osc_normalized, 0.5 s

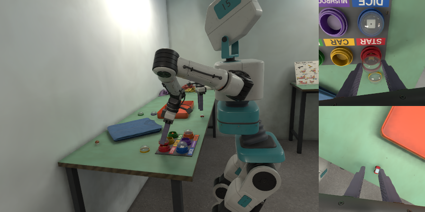R 271 -419 77, 0 0 -100, 33 -95 0, 36. L 407 148 63, 34 4 -94, -11 99 0, 51. Base. Camera 104 1090 485, 30 -92 -24, -95 -29 -9

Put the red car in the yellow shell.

[-0.034, -0.132, -0.125, 0.005, 0.008, -0.232, 0.43, 0.000, 0.000, 0.000, 0.000, 0.000, 0.000, 0.35, 0.000, 0.000, 0.000]
